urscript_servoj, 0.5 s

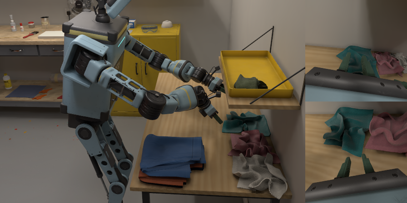R joints 73 23 -84 81 37 -53 50, 602 -69 876, 58 21 -79, 34 -94 0, 34. L joints 56 23 -56 77 8 -31 52, 682 107 945, 87 -31 -38, -29 -95 11, 33. Torso joints 504. Base. Camera 452 -1548 1717, -11 89 -45, 99 11 -4
servoj([1.2753, 0.4003, -1.4629, 1.4051, 0.6478, -0.9281, 0.8683]) # right
rq_move(177) # right
servoj([0.9851, 0.3983, -0.9790, 1.3439, 0.1323, -0.5473, 0.8990]) # left
rq_move(179) # left
set_torso([0.504])
set_base([0.000, 0.000, 0.0000])

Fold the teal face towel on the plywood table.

servoj([1.2733, 0.3991, -1.4637, 1.4017, 0.6486, -0.9256, 0.8673]) # right
servoj([1.0812, 0.3830, -1.0874, 1.2875, 0.5148, -0.8354, 0.6141]) # left
